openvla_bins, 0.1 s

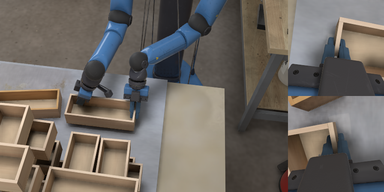R -262 18 1519, -37 50 78, 12 -81 57, 12. L -38 75 1475, -8 92 39, -99 -11 4, 12. Camera 1320, 3 -57 -82

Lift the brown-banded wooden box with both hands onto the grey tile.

128 130 132 128 128 128 1 128 130 132 128 128 128 0
